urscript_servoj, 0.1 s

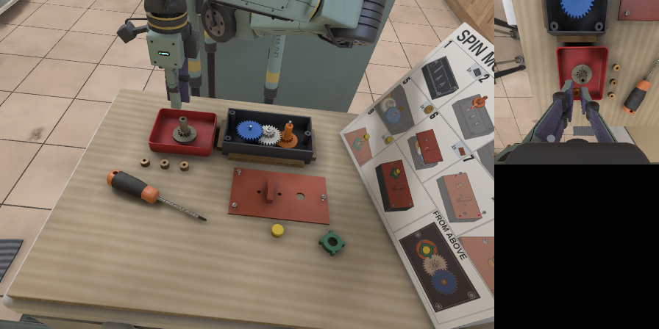R joints -60 107 60 122 59 104 15, 563 -44 117, 1 -1 -100, 100 6 1, 11. Torso joints 562. Base. Camera 1032 135 516, -63 -3 -78, -14 99 7
servoj([-1.0386, 1.8761, 1.0432, 2.1336, 1.0210, 1.8082, 0.2624])
rq_move(231)
set_torso([0.562])
set_base([0.000, 0.000, 0.0000])

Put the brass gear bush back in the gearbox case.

servoj([-1.2068, 1.8689, 1.0336, 2.1445, 1.0152, 1.8228, 0.4172])
rq_move(237)
set_base([0.000, 0.000, -0.0001])
